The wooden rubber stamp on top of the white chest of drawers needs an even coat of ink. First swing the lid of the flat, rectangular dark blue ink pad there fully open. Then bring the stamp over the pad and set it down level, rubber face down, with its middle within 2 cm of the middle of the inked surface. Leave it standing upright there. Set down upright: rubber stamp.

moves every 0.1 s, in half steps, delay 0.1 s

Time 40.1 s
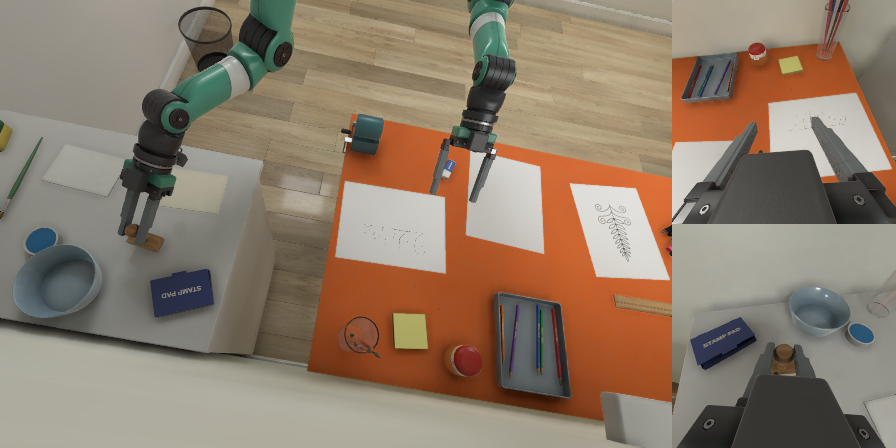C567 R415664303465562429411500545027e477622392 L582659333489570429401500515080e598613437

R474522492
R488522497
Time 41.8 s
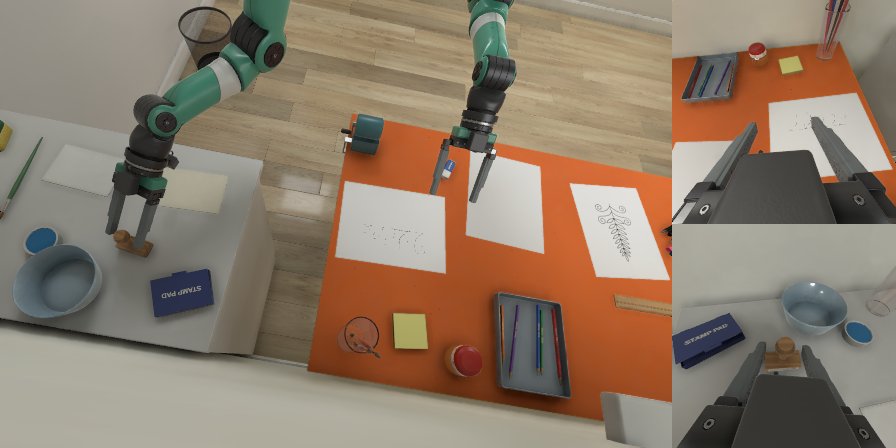C567 R414668305466561428409500542052e476621392 L582659333489570429401500515080e598613437

R591500550494470501460
R612502516494468501460
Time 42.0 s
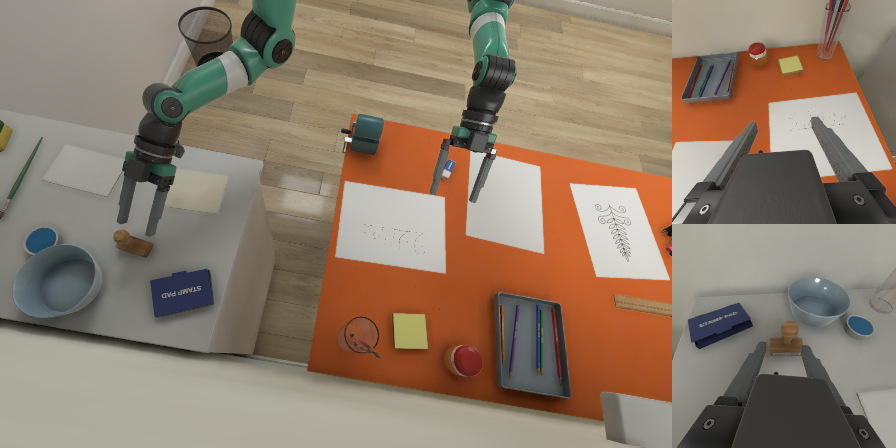C567 R421668313473560425406500534043e482624400 L582659333489570429401500515080e598613437

R613502481494470501460
R598502464494474501472
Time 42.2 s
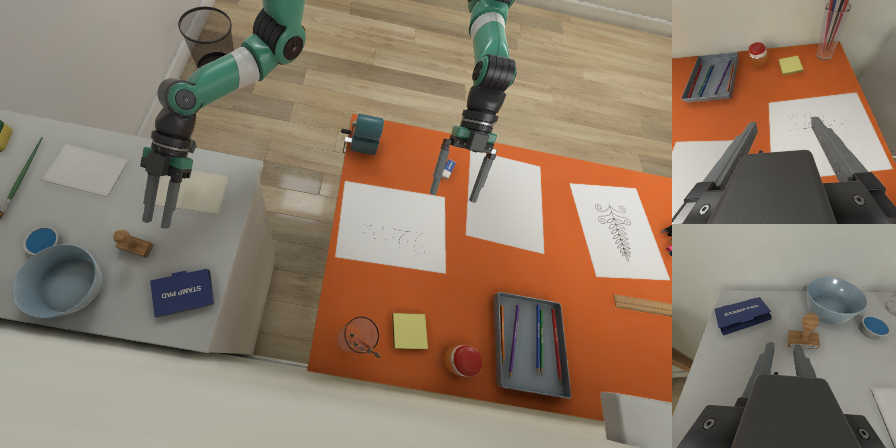C567 R429668313478559422404500527021e484625402 L583659333489570429401500515080e598613437

R571502465497482501500
R544500476497488501500
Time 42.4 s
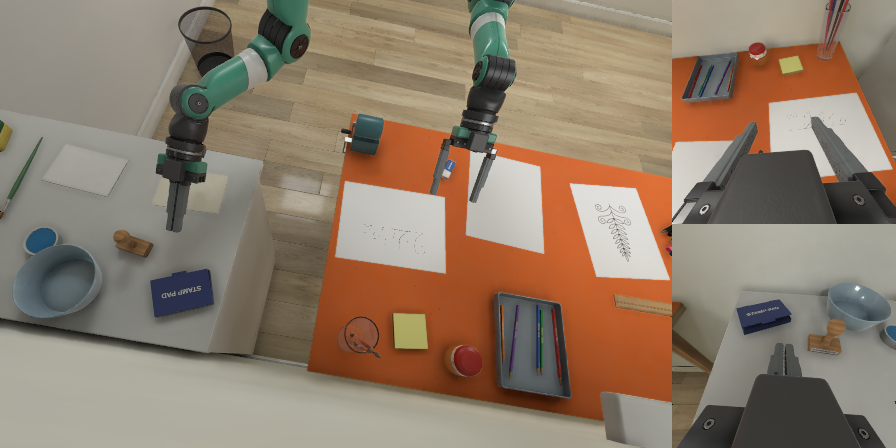C567 R437668309483558420402500520000e487625404 L583659333489570429401500515080e598613437

hold
hold
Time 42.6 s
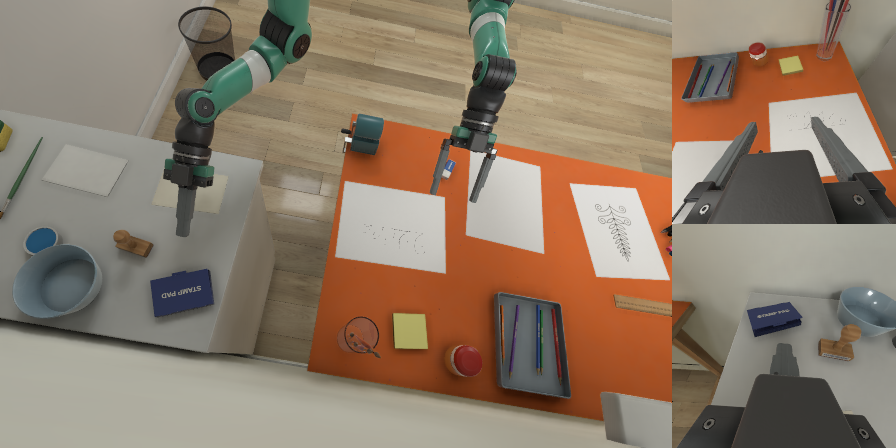C567 R440668308486557419401500517000e488625404 L583659333489570429401500515080e598613437

hold
hold
hold
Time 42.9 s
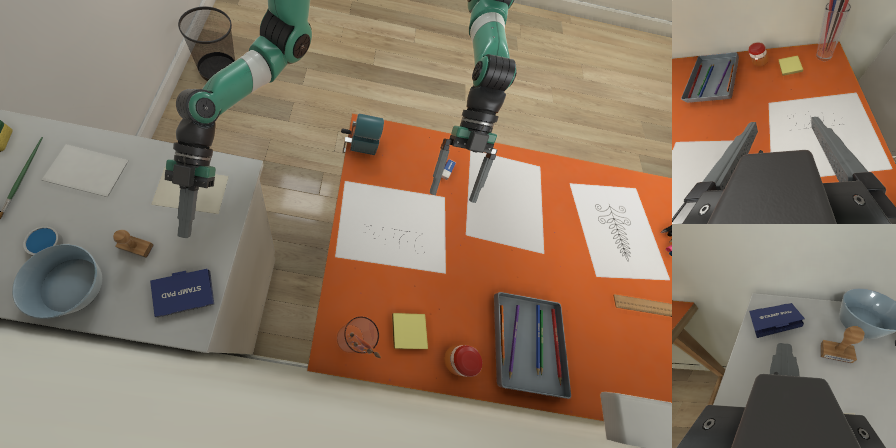C567 R441668307486557419401500516000e488625404 L583659333489570429401500515080e598613437

hold
R497506493503498499500
R495514485506496499500
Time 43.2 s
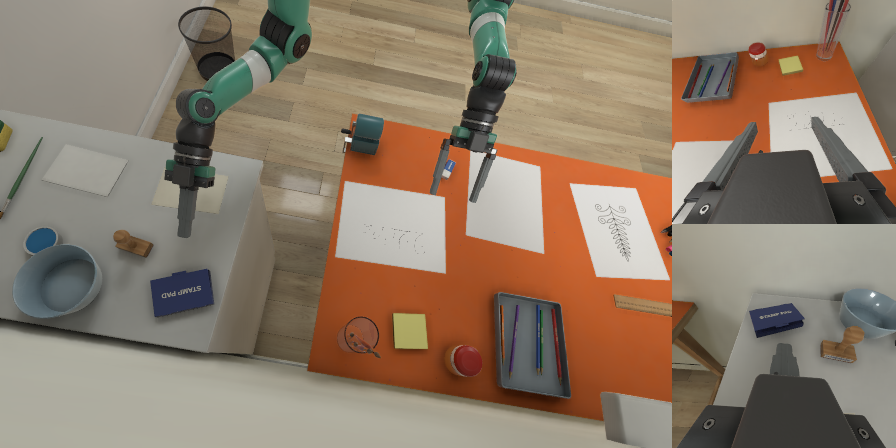C567 R441668307486557419401500516000e488625404 L583659333489570429401500515080e598613437

R494530470511492498500
R490540457514488497500
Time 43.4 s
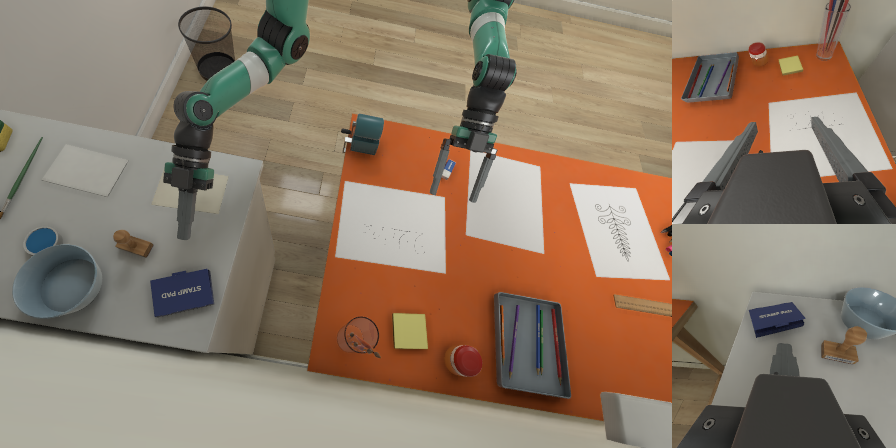C567 R440670305488559420401500514000e485625401 L583659333489570429401500515080e598613437

R490546450516486498500
R488542449516486498500
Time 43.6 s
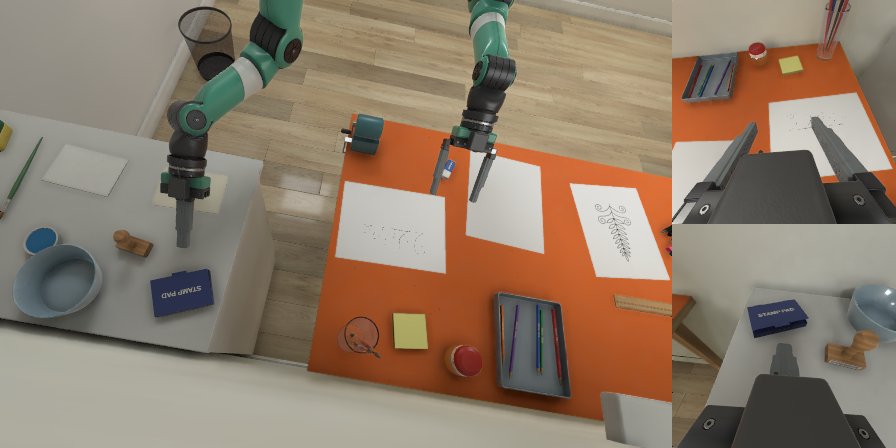C567 R439674301492563423401500510000e481623396 L582659333489570429401500515080e598613437

R492532454
R495520461507496500500
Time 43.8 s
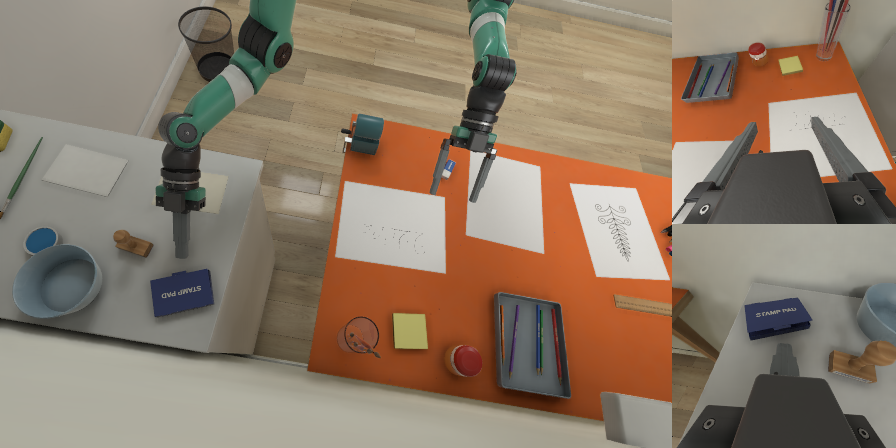C567 R438677298495565425400500507000e479622393 L582659333489570429401500515080e598613437

R497510465
R499504466
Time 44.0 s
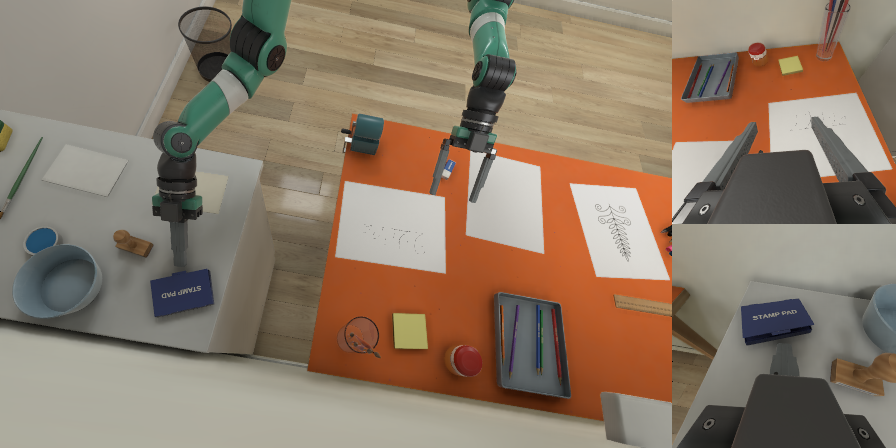C567 R438678294495567426400500506000e475620387 L583659333489570429401500515080e598613437

R497490472498500499500
R500476478496500499500
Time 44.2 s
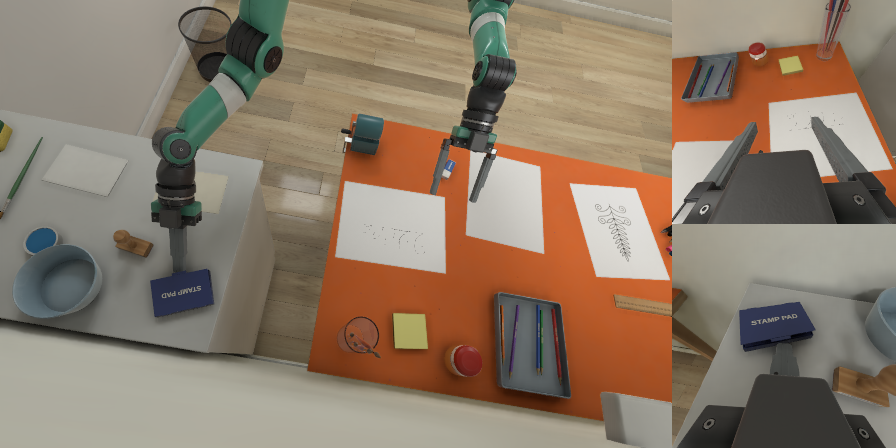C567 R438679292495567426400500506000e475619385 L583659333489570429401500515080e598613437

R503460481493500500500
R508450477492500502500
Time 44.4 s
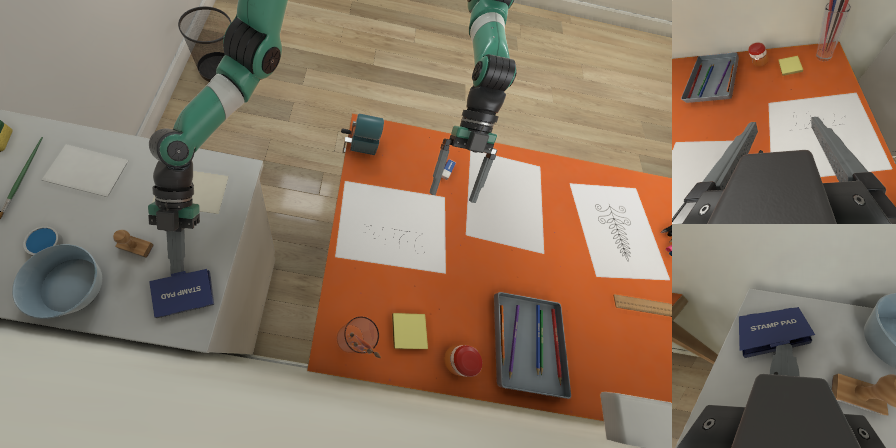C567 R438675290495565424400500506000e474618384 L582659333489570429401500515080e598613437

R509446468490500501500
R509448461490500501500
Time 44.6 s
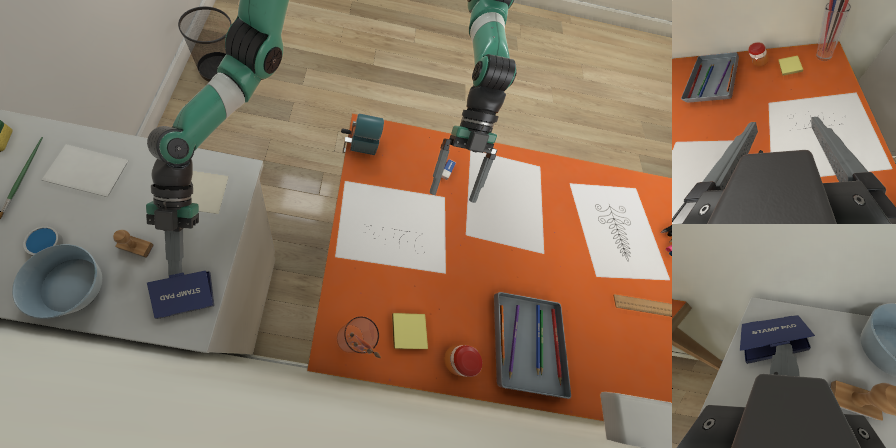C567 R439671287495563423400500506000e475619384 L583659333489570429401500515080e598613437

R512454453490500501500
R513462447492500502500
